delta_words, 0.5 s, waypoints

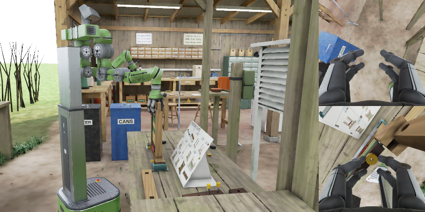R -20 334 1614, 0 100 0, -66 0 -75, 26, tips 18 -21 146, 18 21 146, -18 20 146, -18 -20 146. L -230 155 2643, 37 82 44, 48 23 -85, 37, tips 18 27 147, 18 -26 146, -18 -26 146, -18 26 146. Base. Camera 1364, 0 18 98, 100 -1 0

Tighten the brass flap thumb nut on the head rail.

R right 12 down 1 away 6 cw 45 close 20t500517493i500476490m500478490r500523490 L right 0 close 1t500499500i500501500m500501500r500500500 B500500500
